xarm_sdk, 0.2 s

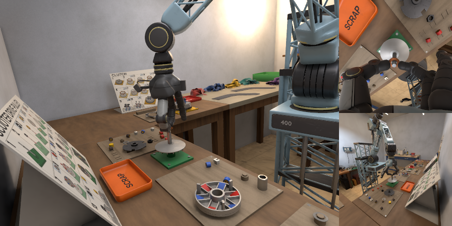R 539 -292 104, 0 0 -100, -83 -55 0, 17, tips 0 -24 158, 30 109 169, 0 16 160, -30 108 169. Base. Camera 950 187 321, -64 -73 -26, -73 67 -9
arm.set_servo_cartesian([538.8, -291.6, 103.9, 179.9, 0.1, -56.5])
arm.set_gripper_position(94)
arm.move_thumb(0.0, -24.2, 158.0)
arm.move_index(30.3, 108.7, 168.9)
arm.move_middle(0.0, 16.0, 160.0)
arm.move_ring(-30.3, 107.8, 169.3)
base.move(0.0, 0.0, 0.0)

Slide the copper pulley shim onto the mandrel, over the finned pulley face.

arm.set_servo_cartesian([538.9, -291.6, 78.8, 179.9, 0.0, -56.6])
arm.set_gripper_position(14)
arm.move_thumb(0.0, -21.3, 156.4)
arm.move_index(30.3, 109.0, 169.1)
arm.move_middle(0.0, 11.7, 158.3)
arm.move_ring(-30.3, 107.8, 169.2)
